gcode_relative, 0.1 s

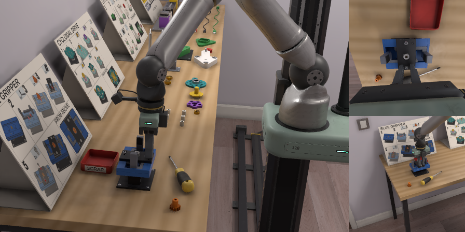R 337 -435 90, 0 0 -100, -100 -6 0, 17. Camera 1626 -270 765, -91 -7 -40, -10 99 4

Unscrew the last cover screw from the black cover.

G91 G1 X0.6 Y-0.1 Z0.1 A0.0 B0.0 C-11.8 S21.8
